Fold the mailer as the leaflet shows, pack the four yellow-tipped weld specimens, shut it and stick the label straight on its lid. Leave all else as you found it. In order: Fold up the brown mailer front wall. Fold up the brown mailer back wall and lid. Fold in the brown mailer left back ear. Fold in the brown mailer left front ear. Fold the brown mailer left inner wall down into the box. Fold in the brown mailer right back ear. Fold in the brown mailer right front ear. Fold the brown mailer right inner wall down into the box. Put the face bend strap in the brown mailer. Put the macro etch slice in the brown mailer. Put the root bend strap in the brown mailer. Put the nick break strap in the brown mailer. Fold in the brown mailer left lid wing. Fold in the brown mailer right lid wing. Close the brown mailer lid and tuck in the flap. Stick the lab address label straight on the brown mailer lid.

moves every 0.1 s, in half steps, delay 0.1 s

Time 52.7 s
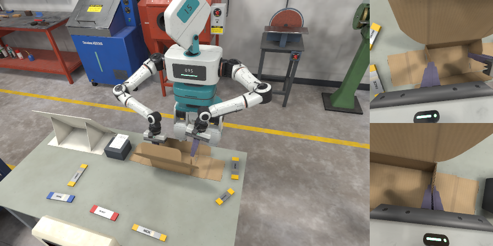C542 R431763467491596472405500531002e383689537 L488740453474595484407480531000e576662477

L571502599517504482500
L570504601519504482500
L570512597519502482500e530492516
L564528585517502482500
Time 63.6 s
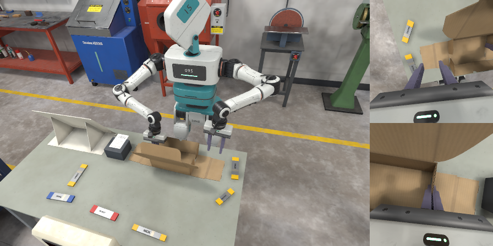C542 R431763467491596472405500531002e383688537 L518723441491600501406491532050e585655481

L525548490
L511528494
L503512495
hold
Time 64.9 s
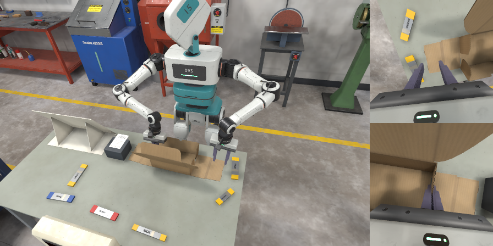C542 R431763467491596472405500531002e383688537 L523744440492600505407491536050e587664481

L499592502501506498500
L498578499502506501500
L501556498
L496532500
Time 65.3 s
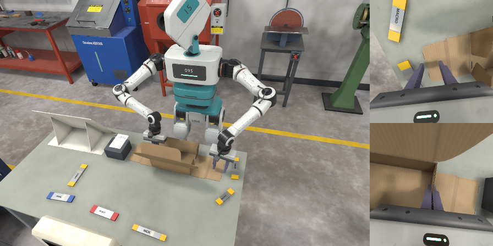C542 R431763467491596472405500531002e383688537 L523762440493600507409491540050e584671480

L486514502
L478506505
L472504509
L474502508
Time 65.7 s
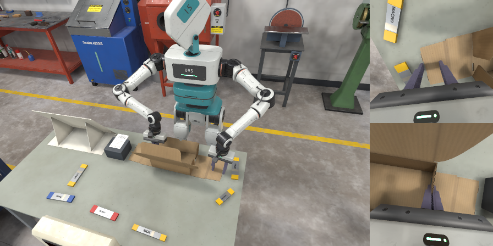C542 R431763467491596472405500531002e383688537 L521764441494600506408492539051e582672479

L480498504
L482492505
L482482505
L480468506
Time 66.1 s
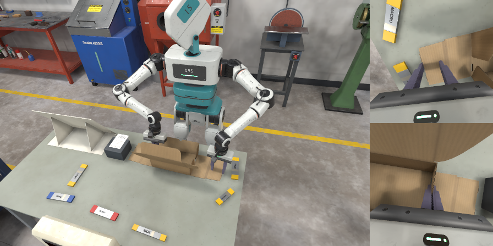C542 R431763467491596472405500531002e383688537 L520763441495600505408493539052e581672479

L472454507
L464448510
L456452513
L478476505501500507500
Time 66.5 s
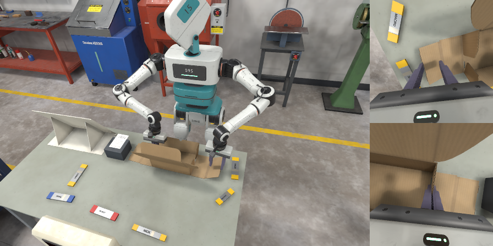C542 R431763467491596472405500531002e383688537 L518754442495600505408493538052e581668479

L525514490500498513500
L551548480501492516500
L530562488504488515500
L495550496504490511500
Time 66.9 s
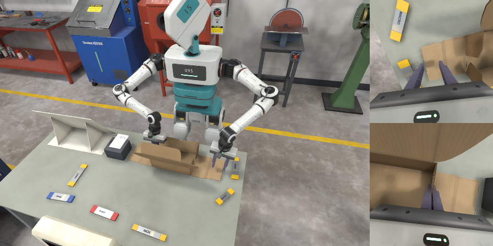C542 R431763467491596472405500531002e383688537 L522758440486599505407485535050e587670481

L477524502502494505500
L475492506498498508500
L474462508493498514500e524484511
L463448509490498517500e527474513
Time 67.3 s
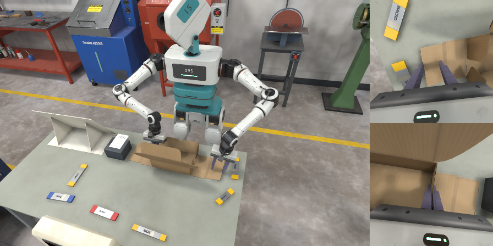C542 R431763467491596472405500531002e383688537 L520761441480598505407480531052e588673482

L451452515486498511500e514476507
L443468518483498499500e493484497
L454484514480498486500e471482482
L456496515482498478500
